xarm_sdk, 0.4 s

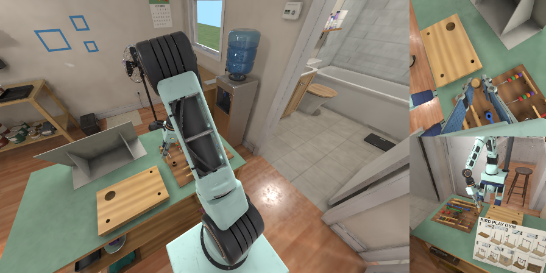R 512 55 155, 7 40 -91, 99 -16 0, 23. Base. Camera -10 94 751, 61 -36 -70, -50 -87 0
arm.set_servo_cartesian([511.7, 55.3, 154.8, -180.0, -24.2, 80.6])
arm.set_gripper_position(139)
base.move(0.0, 0.0, 0.0)

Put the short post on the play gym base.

arm.set_servo_cartesian([512.8, 131.9, 159.6, -179.9, -24.6, 92.8])
arm.set_gripper_position(68)
base.move(-0.1, 0.1, 0.0)
